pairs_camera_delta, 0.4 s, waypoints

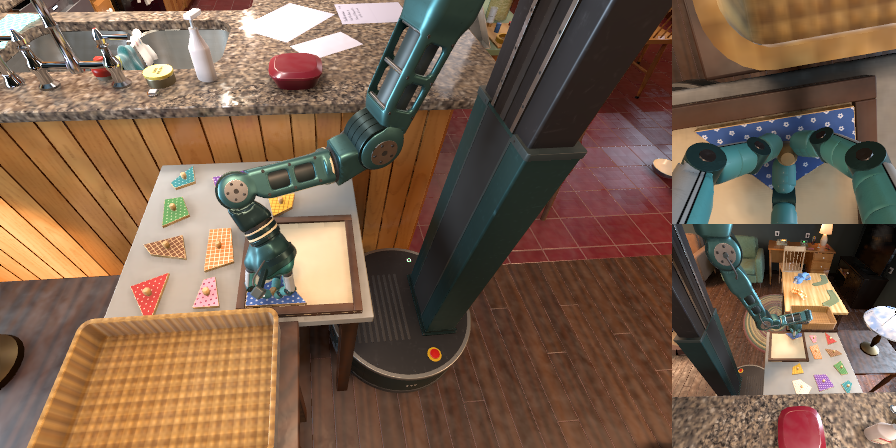R -131 140 703, -7 73 68, -82 -43 37, 9, tips 0 -10 152, 12 7 152, -12 7 151. Base. Camera 1414, 2 -63 -77

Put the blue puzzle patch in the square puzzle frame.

position x=-2 y=+4 z=+2 rotation rx=+0.0 ry=+0.0 rz=+0.1 grip=-9 thumb thumb_x=+0 thumb_y=+16 thumb_z=-8 index index_x=-20 index_y=-12 index_z=-13 middle middle_x=+18 middle_y=-11 middle_z=-12 | base forward=+0 left=+0 turn_left=+0.1
